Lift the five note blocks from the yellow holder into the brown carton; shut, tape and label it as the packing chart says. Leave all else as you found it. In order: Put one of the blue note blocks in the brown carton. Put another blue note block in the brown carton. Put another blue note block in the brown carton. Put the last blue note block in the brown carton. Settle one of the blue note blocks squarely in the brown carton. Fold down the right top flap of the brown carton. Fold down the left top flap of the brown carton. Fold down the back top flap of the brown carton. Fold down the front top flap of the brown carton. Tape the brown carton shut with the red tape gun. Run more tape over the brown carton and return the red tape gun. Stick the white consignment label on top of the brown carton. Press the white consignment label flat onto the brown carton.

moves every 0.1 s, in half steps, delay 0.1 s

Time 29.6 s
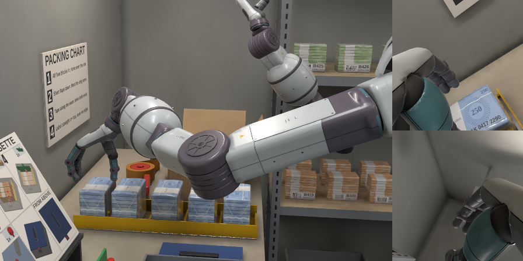C513 R555475717544424548410461520040t521528653i530588655m506588654e633606687 L423618609500600500599500489090t521497653i530387654m506387654e506576505

R463568556440420546500
R460580556436426544500
R455584547436430544500e466534446
R450582533436432544500e469530450
R445576514438434545500e467528450
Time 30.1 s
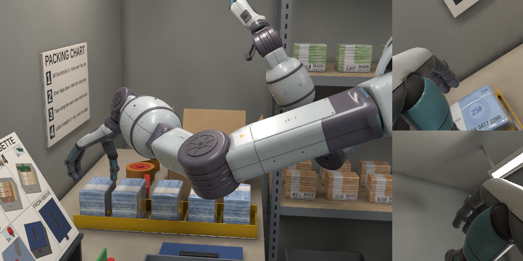C513 R543496732513479597429430494040t521528653i530588655m506588654e621617672 L423618609500600500599500489090t521497653i530387654m506387654e506576505

R440570498438434545500
R440558481440434546500
R440546468440436546500
R443536455440438546500e478512464
R449526446440438546500e486508475
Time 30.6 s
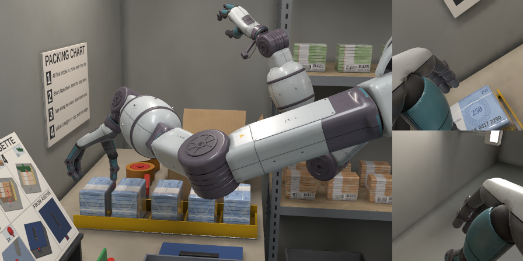C513 R525514728455524586464407508040t521528653i530588655m506588654e612623659 L423618609500600500599500489090t521497653i530387654m506387654e506576505

R457512437441436545500e483508475
R463506432442438542500e476510465
R476506435447446533500e478510464
R489510446454458522500e487510467
R497510467471476512500
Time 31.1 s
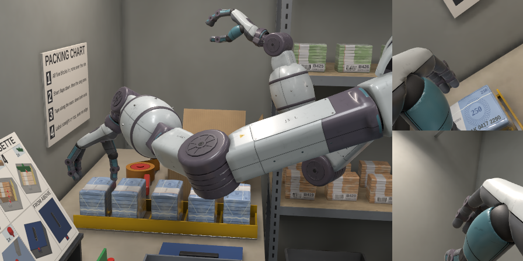C513 R514517710412531535485411542040t521528653i530588655m506588654e607626650 L423618609500600500599500489090t521497653i530387654m506387654e506576505

R500504487
R499502498498498501500
hold
hold
hold
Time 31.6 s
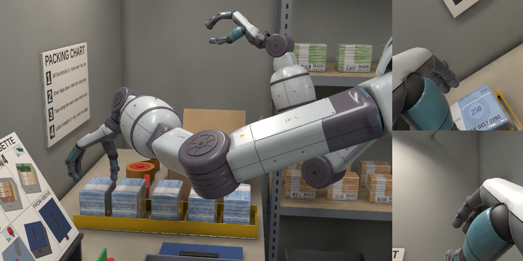C513 R514518707408531525485414549040t521528653i530588655m506588654e606627647 L423618609500600500599500489090t521497653i530387654m506387654e506576505

hold
L500506500500500493500t500496500i500504500m500504500
L500514500497500487500t500497500i500503500m500501500
L498518501498500484500t500488501i500508501m500504500
L498518501499500486500t500498500i500501500
L498516501499500488500t500495500i500504500e497492512
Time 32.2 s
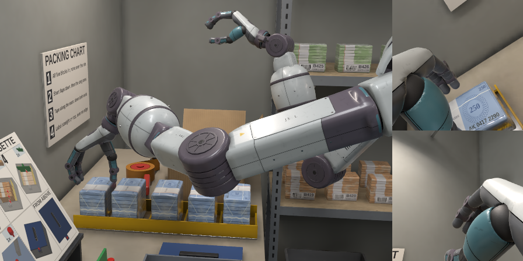C513 R514518707408531526485414549040t521528653i530588655m506588654e606627647 L423621609508600499599492489081t522492654i530392655m506389654e506575507

L500516500t500503500i500498500
L500514500499500496500t500503500
L500514500
L499510498
hold
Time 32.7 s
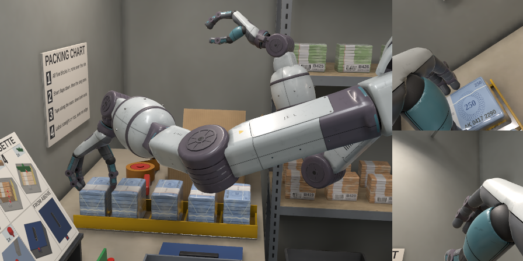C513 R514518707408531526485414549040t521528653i530588655m506588654e606627648 L423624609514599498598486489080t521492654i530392655m506391654e506575510

hold
Lt499501499
Li500501500m500502500
L503506500t500501500i500504500m500505500
R500498500 L504504499m500505500
L504504499i500504500m500505500
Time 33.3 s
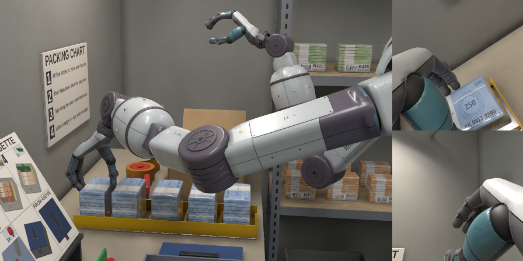C513 R514518707408531526485414549040t521528653i530588655m506588654e606627647 L423624609515599499598485489077t522492653i530394655m506395655e506575510

L503506500t500499500i500499500m499500500
L498506501t500490500i500505500m500503500
L494506502t501480499i500512499m500506499
L490506500t501472497i500516498m500509498
L487504500t501478499i500510499m500506499
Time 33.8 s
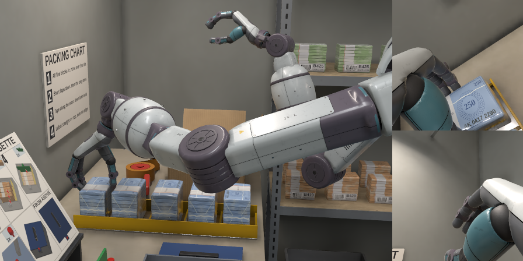C513 R514518707408531526485414549040t521528653i530588655m506588654e606627648 L423624609515599498598485489073t521491653i530398655m506398654e506575510

L488504501t500493500i500502500m500501500
Lt500501500i500498500m500498500
Li500497500m500498500
Lt500499500m500497500
Lt500499500i500497500
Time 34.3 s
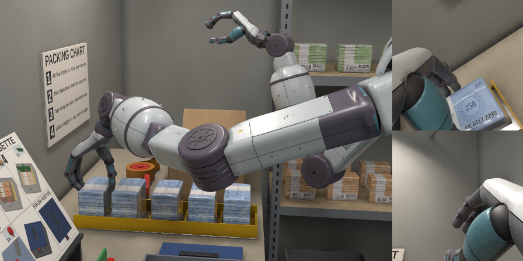C513 R514518707408531526485414549040t521528653i530588655m506588654e606627648 L422625609515599498598485489078t521495653i530396654m506396654e506574511

Lt500501500i500496500m500496500
Lt500503500i500493500m500493500
hold
Lt500502501
L500502500
L502506499500500507500t500499500
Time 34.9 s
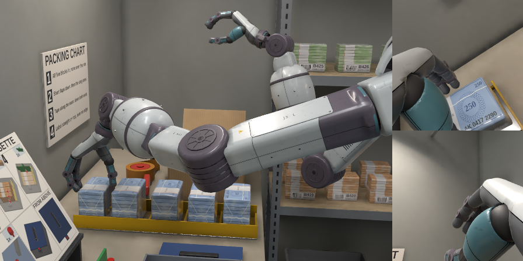C513 R514518707408531526485414549040t521528653i530588655m506588654e606627648 L422625609514599498598486489089t521498653i530389655m506389654e506574511

L502510499502500516500t500499500
L503514498503500520500
L503512498502500519500
L502510499501500512500
L501506502t500499500
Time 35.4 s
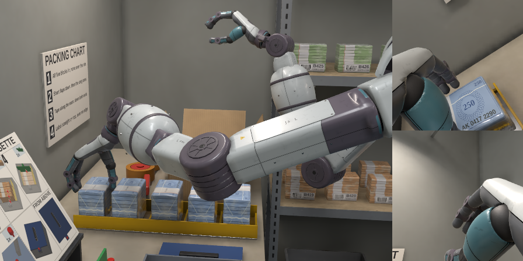C513 R514518707408531526485414549040t521528653i530588655m506588654e606627648 L422627609502600500599498489089t521498653i530389655m506388654e507578506

hold
hold
R534524502496502488500 L502504499t501501500i500502500m500502500
R568548500495506476500 L504504499i500506500m500505500
R592560502492506470500 L507502500i500509500m500509500
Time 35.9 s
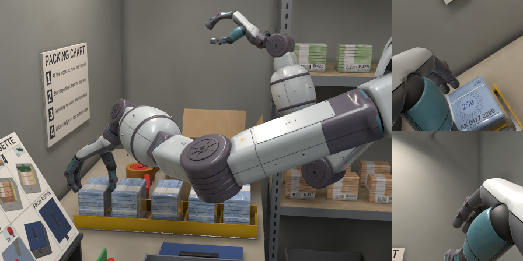C513 R514518707409531526484414549040t521528653i530588655m506588654e608627648 L422627609501600500599499489088t521497653i530389655m506388654e507579506

R592558502491506472500 L508500501i500510500m500510500
R590558502491506472500 L507500500i500505500m500505500
R586560500491506469500 Li500505500m500505500
R587558501491506469500 L504504499t500497500i500503500m500501500
R588558503491506469500e565502523 L504500499t501487500i500509499m500504499
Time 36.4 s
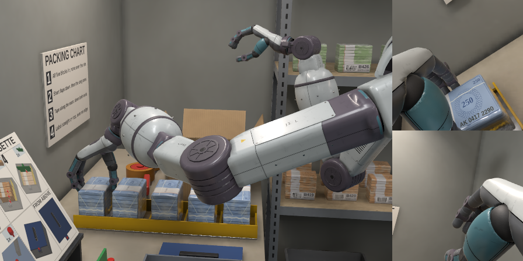C513 R537535707420554528468423556040t521528653i530588655m506588654e626632654 L423627609500600500599500489077t521495654i530399655m506398654e507579505

R588560503491508469500 L506482501t501477499i500515498m500507498
R587560501490506470500 L504460499t501476499i500518498m500509499
R587558501490506470500 L501422502t501475498i499520497m500512498e485464494
R590558502491506469500 L500390500e480448497
R588560503491508469500 L501370502e481444502
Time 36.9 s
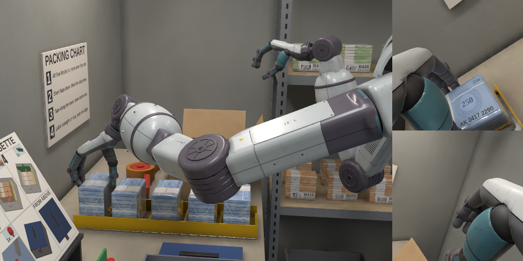C513 R561553708440576527452440564040t521528653i530588655m506588654e644634657 L423621609500600500599500489072t522493654i530400655m505400654e506577504

R583566507490506470500 L503372500m501510498e484446505
R574572508490506470500 L501378502e483446508
R564578509491506472500 L498382501e484444509
R553586507492506473500 L500382500e486442511
R544592509493504478500 L503380500e487440513
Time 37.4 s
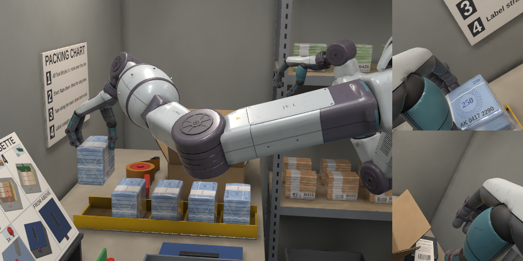C513 R582571709463590524443458571040t521528653i530588655m506588654e662635656 L423591609500600500599500489072t522493654i529401654m506400654e502563505

R536600510495504481500 L508384504e489442516
R530604512495504481500 L516400511e492450519
R525606516495504481500 L531420524e495462524
R521600517495504484500 L550442535e499474526
R514566509497504490500 L572468551e503492530
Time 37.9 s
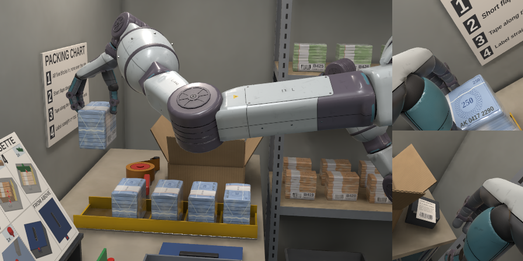C513 R591594712479596520440471574040t521528653i530588655m506588654e677640643 L425567610500600500599500489072t522493654i530401654m506400654e499550509

R507524502 L586482560e505500536
L593492565e507504542
L594494567e508504547
L595496565e511504550
L595494565e512498551
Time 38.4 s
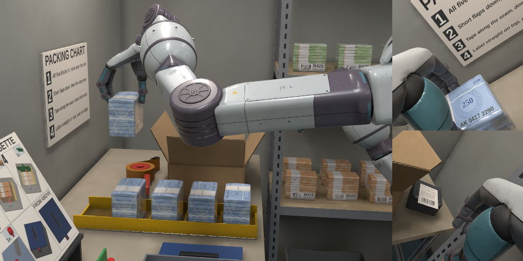C513 R593605714485597519440476576040t521528653i530588655m506588654e680641638 L447562626500600500599500489072t522493654i530401654m506400654e500551518

L594492564e506470544
L595492565e500440536
L594494564e498420534
L593492565e504410538
L591492563e510412543
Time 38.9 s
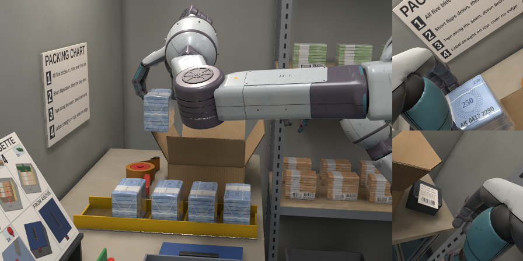C513 R593605714485597519440476576040t521528653i530588655m506588654e680641638 L471562643500600500599500489072t522493654i530401654m506401654e501542529

R503500500 L594492564e516422551
L593492562e522440559
L593492565e526458566
L593492565t500473498i500518498e532452568
L594494564e535460572
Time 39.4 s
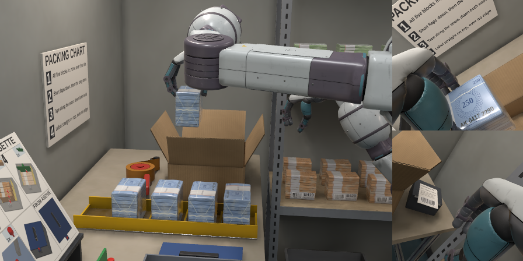C513 R593605714485597519440476576040t521528653i530588655m506588654e680641638 L494562660500600500599500489072t522493654i530401654m506401654e506524543

L594488564e539460571
L591496563e542476574
L583502562e545488572
L575512561e544502567
L561534557e539518561
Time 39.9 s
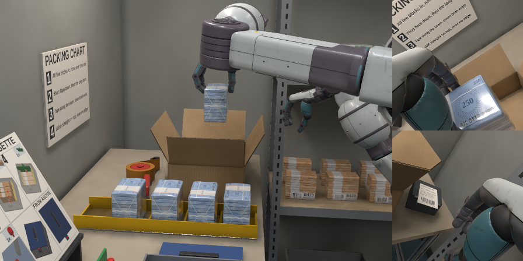C513 R593605714485597519440476576040t521528653i530588655m506588654e680641638 L518563676500600500599500489072t521493654i530401655m506400654e516517561

L545554552e534530554
L527572548e531540547
L514582547e532544541
L510592546e532550538
L507588542e530550535
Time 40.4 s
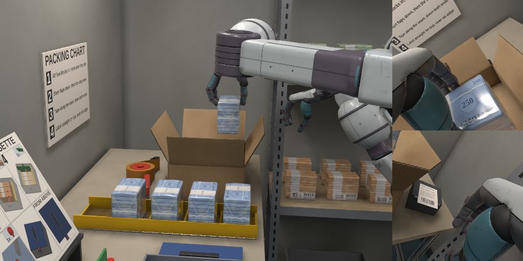C513 R593605714485597519440476576040t521528653i530588655m506588654e680641638 L528579690501600499599499489072t521493654i530401655m506400654e525526575

L505556526e519532521
L502518509e505512506
Le499496498
hold
hold
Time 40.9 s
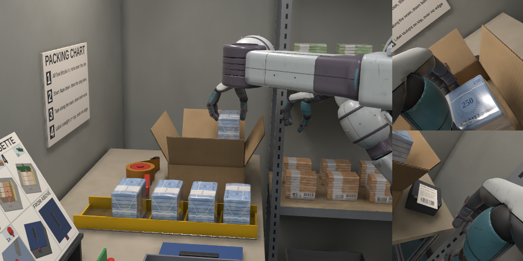C513 R593605714485597519440476576040t521528653i530588655m506588654e680641638 L529592697500600500599500489072t521493654i530401655m506400654e530533580

hold
L498516504
L494536505500498500500
L495556504e506530505
L498560501e506548501
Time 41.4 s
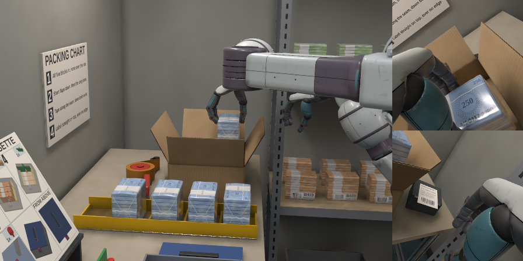C513 R593605714485597519440476576040t521528653i530588655m506588654e680641638 L528596697501600500599499489072t521493654i530401655m506400654e530535581

L502574499e506568498
L503588498e509576498
L502590499e514584495
L502580499e516572495
L503560498e512546496
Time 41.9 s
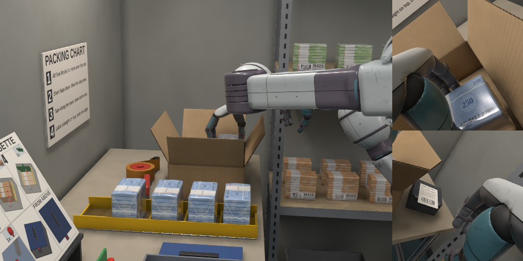C513 R593605714485597519440476576040t521528653i530588655m506588654e680641638 L528615697501600499599499490072t521493654i530401655m506400654e533552581

L503538498t501480499i500513498m500507498e506520498
L502516499t500493500i500505499m500502499
L502502499t500501500i500499500m500499500
hold
Li500499500m500499500
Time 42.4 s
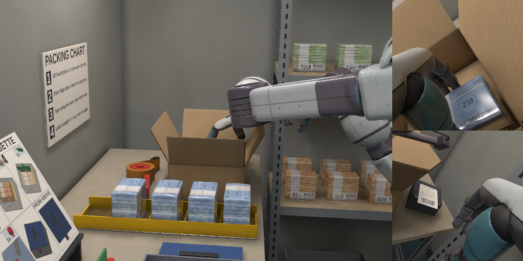C513 R593605714485597519440476576040t521528653i530588655m506588654e680641638 L527627697500600500599500490074t521494653i530401654m506400654e535559581

Lt500501500m500499500
Lt500503500i500497500m500497500
Lt500504500i500497500m500497500
Lt500505500
hold
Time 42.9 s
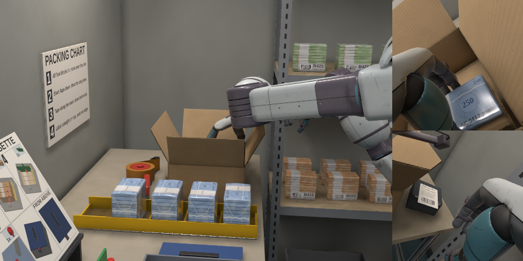C513 R593605714485597519440476576040t521528653i530588655m506588654e680641638 L528627697501600500599499490079t521496654i530397655m506396654e534559581

Lt499504499
hold
Lt499504499
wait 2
L507482500
L512462499t499507499i500496500m500496500
L504436489t500510499i500491500m500491500
L489426476t500509499e467462477
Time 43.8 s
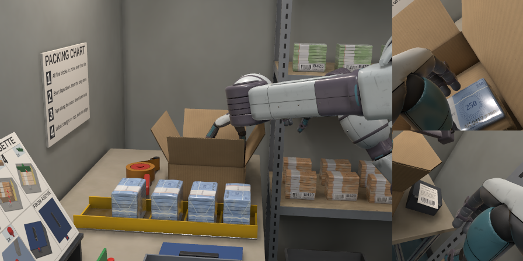C513 R593605714485597519440476576040t521528653i530588655m506588654e680641638 L528622697500600500599500490085t521499653i530393655m506393654e534558581

L466426453t500508499e448460455
L448436429t500501500e436466433
L438444416t500495500e431472420
L436444416t501493501e436472416
L436446416t500494500e441472417
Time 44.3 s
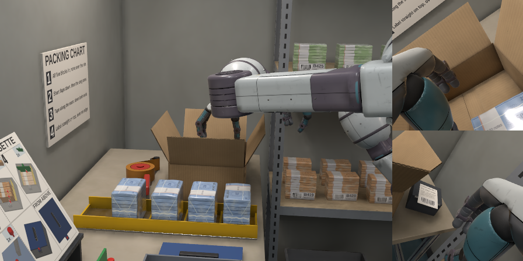C513 R593605714485597519440476576040t521528653i530588655m506588654e680641638 L518605682500600501599500489096t521504653i530387655m506387654e521549568

L438444416t500496500e447472415
L438442416t500497500e453470415
L438446416t500498500e456472416
L437448417e460472415
L435450419e464472414
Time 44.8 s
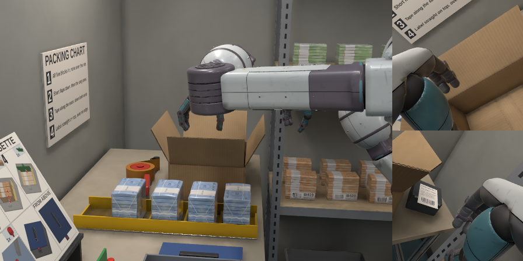C513 R593605714485597519440476576040t521528653i530588655m506588654e680641638 L503591660500600501599500489091t521498653i530387655m506387654e508542546

L431454420e470474415
L426468423e476482415
L418482426e478490419
L412492429e482494421
L408502429e485500421
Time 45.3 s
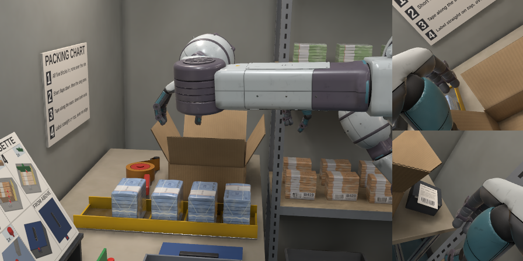C513 R593605714485597519440476576040t521528653i530588655m506588654e680641638 L484582640500600500599500489090t521498653i530387655m506387654e500537524

L406502431e490500425
L406504431e492500428
L409506431e495502431
L416516433e497508437
L427528440e499514446
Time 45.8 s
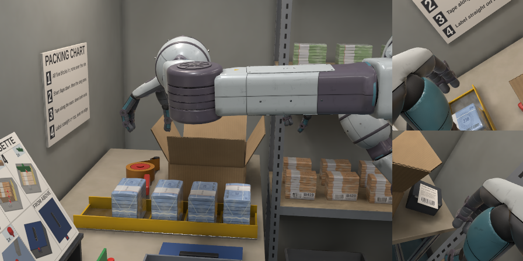C513 R593605714485597519440476576040t521528653i530588655m506588654e680641638 L460584622501600500599499489090t521498653i530387655m506387654e497537506

L441548449e501524452
L457566457e502532460
L475588464501502502500e504542466
L488602471e507548472
L494610472e507552477
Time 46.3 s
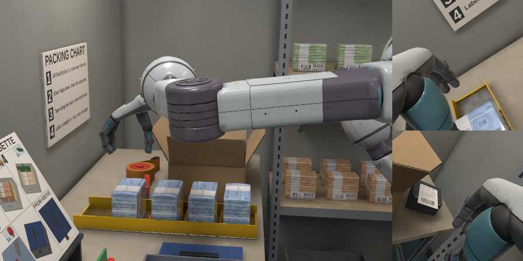C513 R593605714485597519440476576040t521528653i530588655m506588654e680641638 L449600611500600500599500489090t521498653i530387655m506387654e498544494

L497604477e508548481
L498570484500500500500
hold
hold
hold
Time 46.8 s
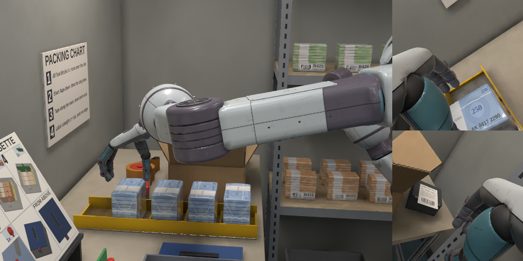C513 R593604714485597519440476576040t521528653i530588655m506588654e680641638 L448617607500600500599500489090t521498653i530387655m506387654e499553490

L505516504500498500500
L506526505
L507534502
L503528500
L500526500
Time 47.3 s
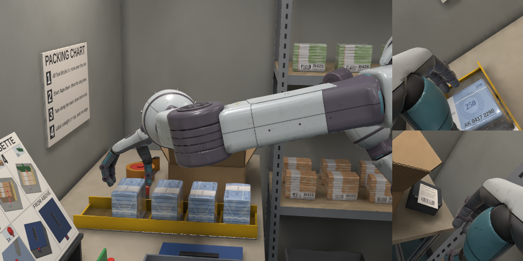C513 R593605714485597519440476576040t521528653i530588655m506588654e680641638 L449622607500600500599500489090t521498653i530387655m506387654e500555491

L500524500
L500518500
hold
hold
hold
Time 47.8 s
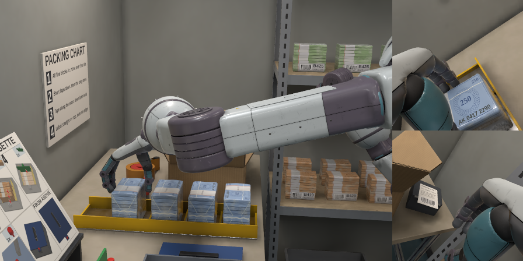C513 R593605714485597519440476576040t521528653i530588655m506588654e680641638 L449626607500600500599500489090t521498653i530387655m506387654e500558491

Lt500496500i499504500m500504500
Lt500493500i499507500m500507500
Lt500490500i500510500m500510500
Lt500489500i500510500m500510500
Lt500499500i500501500m500501500
Lt500491500i500506500m500502500
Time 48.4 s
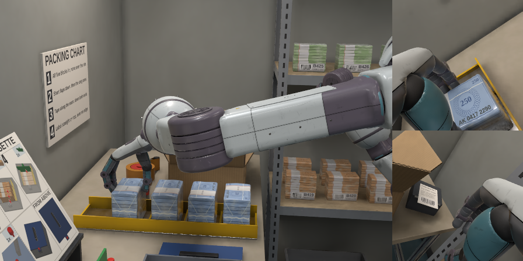C513 R593605714485597519440476576040t521528653i530588655m506588654e680641638 L449626607500600500599500489075t522490653i530394655m506394655e500558491

Lt501480499i500512500m500505499
Lt501475498i500517499m500508499
L501490502m500509499
L501472502t502474497i500520498m500512498e496480498
L500440500e493466498
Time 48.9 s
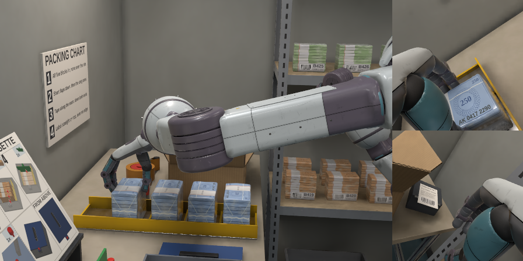C513 R593605714485597519440476576040t521528653i530588655m506588654e680641638 L449626607500600500599500489072t521487653i530395655m506394655e500558491

L498404501i499519498m500511498e491452494
L500380500i499518498m500510498e492448496
L502380499e493446498
L500378500e493444500
L500384500e494444502
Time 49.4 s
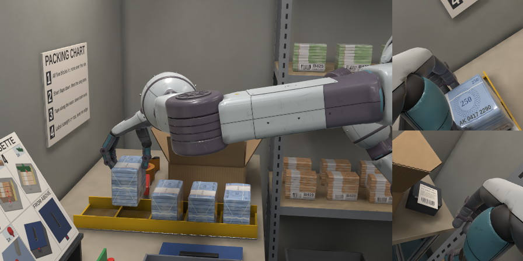C513 R593604714485597519440475576040t521528653i530588655m506588654e680641638 L449605607500600501599500489072t522488654i530396655m506395654e499548490

L500386500e494446502
L500380500e496442505
L504386502e496444508
L509392506e499448511
L520408513e498454517
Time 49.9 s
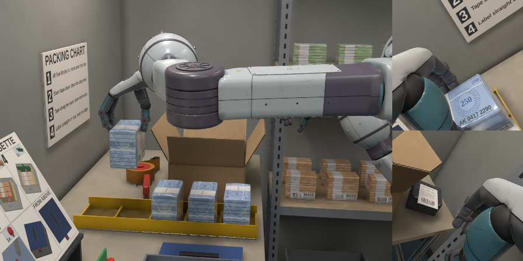C513 R593605714485597519440476576040t521528653i530588655m506588654e680641638 L449576607500600501599500489072t522488654i530396655m506395654e497534490

L537424525e499462526
L558452539e500474536
L576472550e500484546
L587484557t500473497e502490552
L595494561e502494559
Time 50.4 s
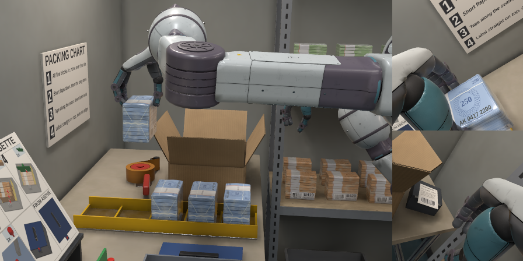C513 R593605714485597519440476576040t521528653i530588655m506588654e680641638 L460561615500600501599500489072t522488654i530396655m506395654e497526497

L595494561e503492563
L593496559e506494566
L592494561e508494570
L593492562e510492573
L595494561e515472572
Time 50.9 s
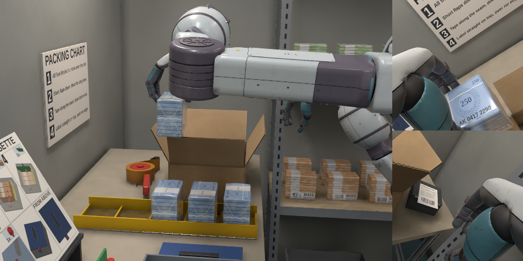C513 R593605714485597519440476576040t521528653i530588655m506588654e680641638 L483561630500600500599500489072t521488654i530396655m506395654e498525513

L595496561e518450569
L593488559e524426570
L593494559e529422571
L589498557e532434571
L583500555e531462570
